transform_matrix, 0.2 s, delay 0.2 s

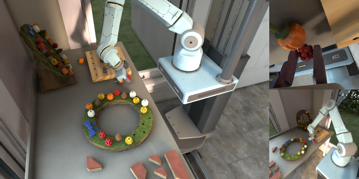R 397 -38 30, -51 5 -86, -25 -96 9, 29. Base. Camera 644 758 724, -25 -68 -69, -94 34 0
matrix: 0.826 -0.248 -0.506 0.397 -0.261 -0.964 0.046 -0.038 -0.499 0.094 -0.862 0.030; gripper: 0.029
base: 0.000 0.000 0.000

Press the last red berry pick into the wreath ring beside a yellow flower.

matrix: 0.915 -0.229 -0.333 0.406 -0.237 -0.971 0.018 0.004 -0.328 0.063 -0.943 0.084; gripper: 0.000
